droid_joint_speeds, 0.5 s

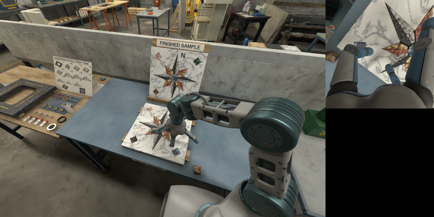R joints 40 -102 21 103 1 56 58, 374 235 74, 1 0 -100, 100 5 1, 54, tips 0 -36 157, 123 0 139, 0 37 158, -123 0 139. Torso joints 561. Base. Camera 16 187 693, 65 21 -73, 30 -95 0

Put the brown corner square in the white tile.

[0.41, -0.44, -0.55, 0.77, -0.01, -0.23, -0.07, 0.66, 0.000, 0.000, 0.000, 0.002, 0.000, -0.003, 0.000, 0.000, 0.000, 0.000, 0.000, 0.000, 0.000, 0.000, 0.000, 0.000]
